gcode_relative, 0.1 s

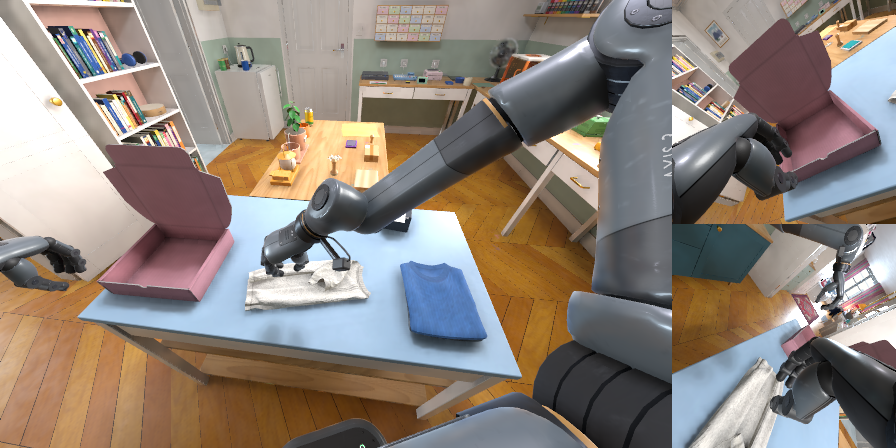R 450 9 162, 24 -1 -97, 9 100 1, 21, tips 17 28 124, 25 65 124, 6 66 125, -14 66 121. L 516 442 194, 10 -3 -99, -98 19 -10, 21, tips 17 -28 124, 25 -65 124, 6 -65 125, -14 -66 121. Base. Head -14 43. Camera 130 -20 579, 71 -18 -68, -25 -97 0

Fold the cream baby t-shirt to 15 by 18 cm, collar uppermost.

T1 G91 G1 X8.7 Y11.9 Z1.6 A0.9 B-1.7 C0.0 S21.5
T2 G91 G1 X0.0 Y0.0 Z0.0 A0.0 B0.0 C0.0 S21.5
